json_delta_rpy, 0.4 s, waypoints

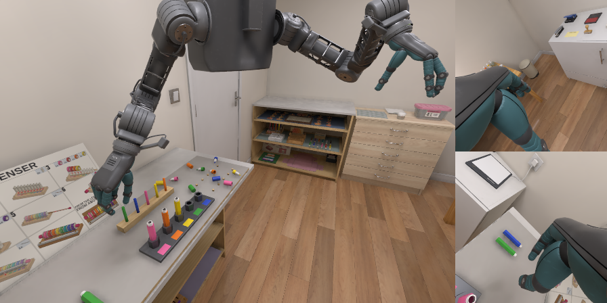R 242 -543 220, -14 -8 -99, 57 -82 -1, 17, tips 16 25 125, 15 69 125, 6 44 74, -10 40 66. L 543 168 477, 0 0 -100, -100 0 0, 96, tips 15 12 123, 21 -106 124, 4 -106 125, -13 -107 122. Base. Camera 749 -541 570, -75 50 -43, 56 83 -1

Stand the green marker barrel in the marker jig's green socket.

{"right": {"position": {"x": 24.6, "y": -114.4, "z": -105.2}, "rotation": {"roll": 16.7, "pitch": -23.6, "yaw": -6.8}, "thumb": {"thumb_x": -0.3, "thumb_y": -0.7, "thumb_z": 0.0}, "index": {"index_x": 0.2, "index_y": 0.3, "index_z": -0.1}, "middle": {"middle_x": -0.1, "middle_y": 0.2, "middle_z": 0.2}, "ring": {"ring_x": 0.0, "ring_y": 0.2, "ring_z": 0.0}}, "left": {"position": {"x": 0.1, "y": 0.1, "z": 0.2}}, "base": {"forward": 0.0, "left": -0.1, "turn_left": 0.0}}
